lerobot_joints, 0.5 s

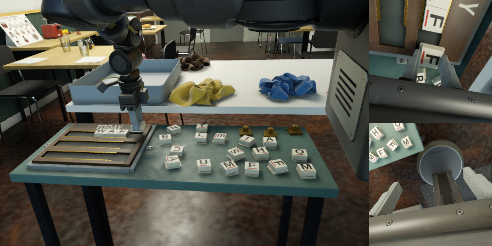R joints 122 -6 -85 118 -75 28 -141, 315 43 330, 0 0 -100, 0 -100 0, 110. L joints 91 73 -114 78 -60 4 12, 461 638 64, 12 1 -99, 99 10 12, 33. Torso joints 691. Base. Camera -294 274 437, 87 24 -42, 25 -97 -5
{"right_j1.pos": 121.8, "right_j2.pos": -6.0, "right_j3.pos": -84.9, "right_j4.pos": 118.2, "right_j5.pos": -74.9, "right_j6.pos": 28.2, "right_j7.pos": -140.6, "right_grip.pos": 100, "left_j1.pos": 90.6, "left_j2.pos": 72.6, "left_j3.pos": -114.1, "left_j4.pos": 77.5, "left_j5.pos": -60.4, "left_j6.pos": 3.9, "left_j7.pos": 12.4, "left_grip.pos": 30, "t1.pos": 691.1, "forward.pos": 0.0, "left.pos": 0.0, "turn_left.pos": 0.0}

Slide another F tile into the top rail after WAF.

{"right_j1.pos": 121.9, "right_j2.pos": -6.0, "right_j3.pos": -84.9, "right_j4.pos": 118.1, "right_j5.pos": -74.9, "right_j6.pos": 28.2, "right_j7.pos": -140.6, "right_grip.pos": 100, "left_j1.pos": 89.7, "left_j2.pos": 73.3, "left_j3.pos": -114.2, "left_j4.pos": 75.9, "left_j5.pos": -59.0, "left_j6.pos": 4.5, "left_j7.pos": 10.6, "left_grip.pos": 21, "t1.pos": 691.2, "forward.pos": 0.1, "left.pos": 0.0, "turn_left.pos": 0.0}
